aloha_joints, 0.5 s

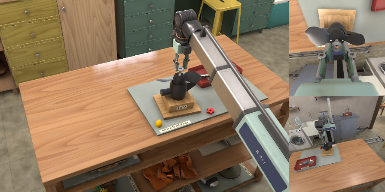R joints 2 105 164 165 0 -105 2, 813 -31 246, 0 0 -100, -7 -100 0, 31. Torso joints 584. Base. Camera -148 598 1044, 69 -32 -65, -42 -91 1
[0.041, 1.827, 0.164, 0.165, -0.002, -1.828, 0.030, 0.32, 0.584, 0.000, 0.000, 0.000]

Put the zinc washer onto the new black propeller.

[0.041, 1.810, 0.163, 0.163, -0.002, -1.811, 0.031, 0.00, 0.584, 0.000, 0.000, 0.000]
